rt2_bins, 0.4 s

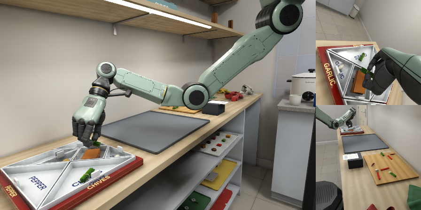R 509 550 78, 18 10 -98, -52 86 -1, 3, tips 23 39 129, 25 69 130, 8 53 79, -13 50 70. Base. Camera -56 850 333, 64 -74 -21, -76 -64 -4

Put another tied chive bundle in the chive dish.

0 77 197 126 130 123 160 255 128 128 128 128 128 128 128 128 128 128 128 128 128 128 128
